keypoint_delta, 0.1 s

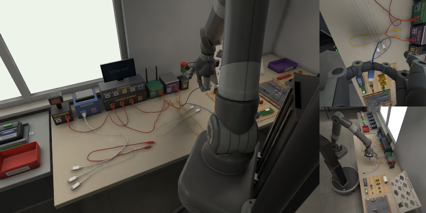R 197 588 880, -2 99 14, -18 -14 97, 0, tips 0 -13 158, 30 94 176, 0 7 160, -30 101 174. Base. Camera 816, -1 63 78, 100 2 0

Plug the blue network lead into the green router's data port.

R471511520496499499485499495t500505497i500501500m500492495r500500500 B500500500
